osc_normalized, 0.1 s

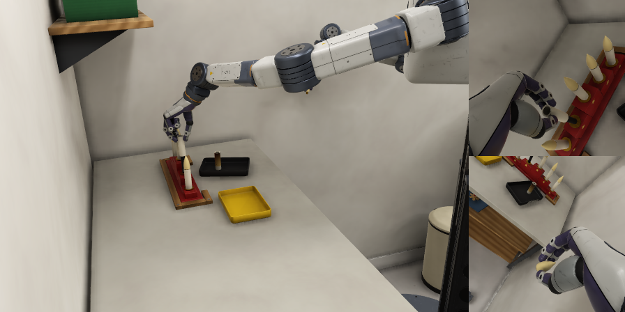R 465 -356 219, 0 0 -100, 80 60 0, 11, tips 15 34 124, 24 60 124, 6 60 125, -10 43 56, -22 41 51. L 780 164 181, 0 0 -100, -100 -5 0, 13, tips 15 -32 124, 24 -59 125, 6 -61 126, -10 -43 56, -22 -42 51. Base. Camera 201 1369 648, 30 -88 -38, -95 -30 -5

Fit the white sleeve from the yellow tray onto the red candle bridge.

[0.000, 0.000, 0.000, 0.000, 0.000, 0.000, 1.00, 0.000, 0.000, 0.000, 0.000, 0.000, 0.000, 0.000, 0.000, 0.000, 0.000, 0.000, 0.000, 0.000, 0.000, 0.000, -0.003, 0.005, -0.026, 0.000, 0.000, 0.000, 1.00, 0.000, 0.000, 0.000, 0.000, 0.000, 0.000, 0.000, 0.000, 0.000, 0.000, 0.000, 0.000, 0.000, 0.000, 0.000, 0.000, 0.000, 0.000]
